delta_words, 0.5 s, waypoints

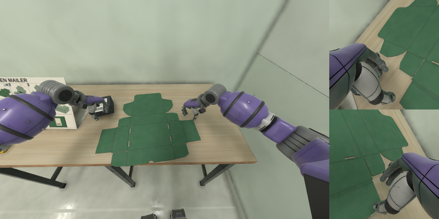R 147 491 411, 11 99 -5, -68 11 73, 45, tips 15 17 124, 24 77 125, 6 77 125, -10 40 66. L -332 434 375, -8 99 -8, -29 -10 -95, 45, tips 15 -17 124, 24 -77 125, 6 -77 125, -10 -40 66. Base. Camera 571, 0 73 69, 100 0 0

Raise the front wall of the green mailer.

R left 13 down 29 away 28 cw 3 tipright 2 open 1t500500500i500500500m500500500r500500500 L right 2 down 84 away 4 tipnear 2 cw 8 tipleft 2 open 1t500500500i500500500m500500500r500500500
